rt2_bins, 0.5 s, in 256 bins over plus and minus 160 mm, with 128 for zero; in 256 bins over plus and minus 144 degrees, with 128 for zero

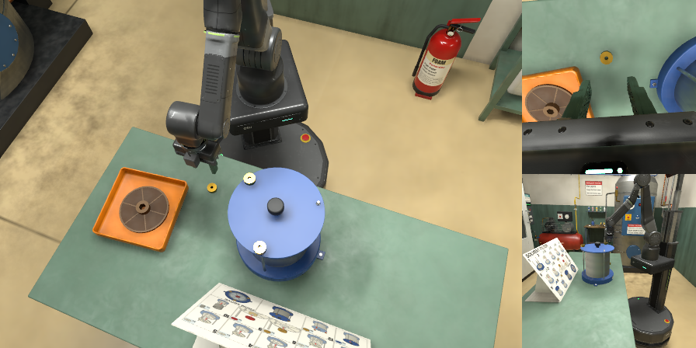R 341 -213 157, 0 1 -100, 54 84 1, 47. Base. Camera 917 -111 1170, -45 4 -89, 20 98 -6

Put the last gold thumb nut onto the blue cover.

0 126 126 65 128 128 143 145 128 128 128
